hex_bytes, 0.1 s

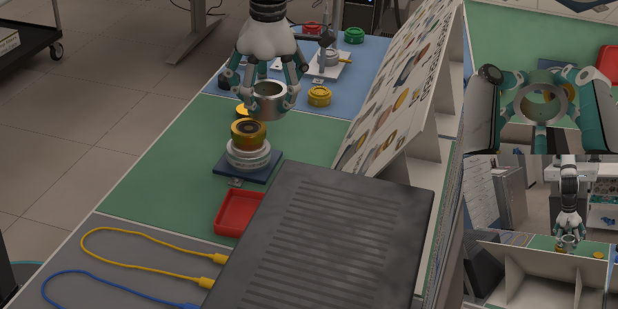R 55 541 962, 0 100 0, -92 0 -38, 62, tips 0 -42 145, 40 -12 146, 23 31 145, -22 30 145, -37 -12 145. Base. Camera 664, -1 57 82, 100 1 0

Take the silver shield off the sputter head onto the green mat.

7C771789A7F87FF752B2B800800800800800800800800800800800800800800800800800800
